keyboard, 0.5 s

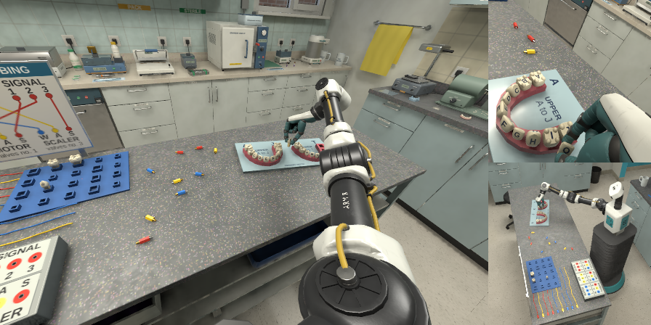R 215 411 660, -16 97 -20, -77 0 64, 2, tips 16 34 124, 16 58 126, 7 45 63, -10 43 55, -22 42 51. Base. Head -46 35. Camera 1385, 4 63 77, 100 -6 0

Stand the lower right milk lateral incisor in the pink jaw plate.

> x2 B -39 -61 -3.8
